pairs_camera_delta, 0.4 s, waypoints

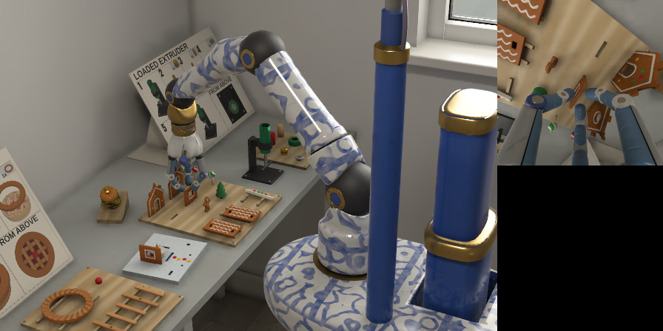R -153 48 2100, 4 88 48, -88 -20 43, 20, tips 0 -18 147, 16 9 146, -16 9 147. Base. Camera 1085, -4 -88 -48

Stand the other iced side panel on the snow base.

position x=+0 y=+7 z=+4 rotation rx=+0.4 ry=-0.2 rz=+0.3 thumb thumb_x=+0 thumb_y=+0 thumb_z=+0 index index_x=-1 index_y=+0 index_z=+0 middle middle_x=+0 middle_y=+0 middle_z=+0 | base forward=+0 left=+0 turn_left=+0.0
